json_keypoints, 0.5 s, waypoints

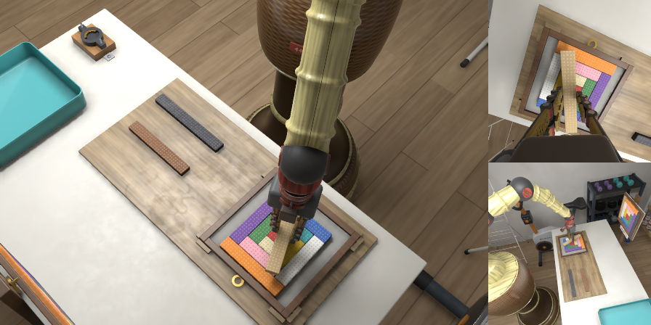R 652 154 93, 0 0 -100, 11 -99 0, 28. Base. Camera 1104 232 1093, -48 -19 -86, -42 90 3
{"arm": {"points": [652.2, 154.2, 212.6, 649.3, 177.7, 92.5, 654.8, 129.5, 92.7]}, "base": [0.0, 0.0, 0.000]}

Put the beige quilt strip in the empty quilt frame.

{"arm": {"points": [682.5, 219.9, 198.5, 687.4, 240.3, 78.6, 678.4, 200.1, 78.4]}, "base": [0.0, 0.1, 0.000]}
